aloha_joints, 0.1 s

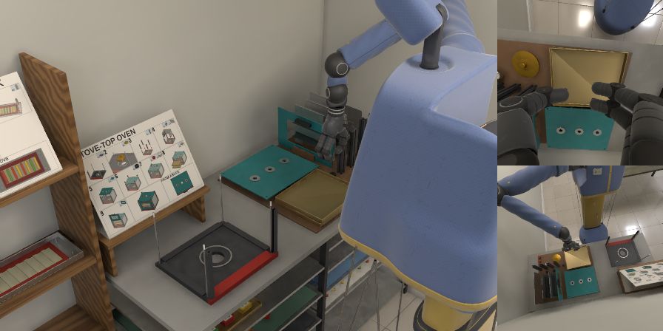R joints 109 58 -136 122 -60 -6 57, 579 -387 211, -1 1 -100, -2 100 1, 34, tips 0 -30 159, 15 27 160, -15 27 160. Torso joints 904. Base. Camera -581 1253 1440, 59 -60 -54, -72 -69 -2
[1.903, 1.011, -2.365, 2.133, -1.041, -0.103, 1.000, 0.23, 0.000, -0.030, 0.159, 0.015, 0.027, 0.160, -0.015, 0.027, 0.160, 0.904, 0.000, 0.000, 0.000]

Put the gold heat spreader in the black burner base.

[1.921, 1.111, -2.410, 2.075, -1.037, -0.105, 0.839, 0.23, 0.000, -0.029, 0.159, 0.015, 0.027, 0.160, -0.015, 0.027, 0.160, 0.901, 0.000, 0.000, 0.000]
